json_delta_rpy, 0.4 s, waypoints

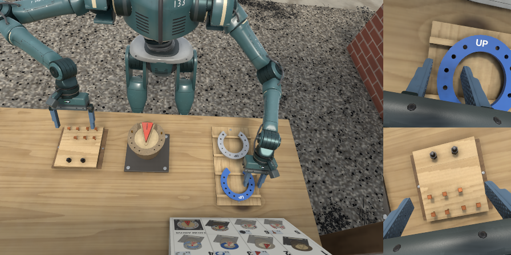R 430 -294 122, 43 0 -90, 0 -100 0, 110. L 613 365 31, 43 -4 -90, -8 -100 1, 44. Base. Camera 896 26 913, -51 11 -85, 3 99 11

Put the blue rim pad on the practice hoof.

{"right": {"position": {"x": 0.0, "y": -0.1, "z": 0.0}}, "left": {"position": {"x": -0.1, "y": 0.1, "z": 0.3}, "rotation": {"roll": 0.0, "pitch": -0.1, "yaw": 0.0}, "grip": 0.04}, "base": {"forward": -0.2, "left": 0.0, "turn_left": 0.0}}
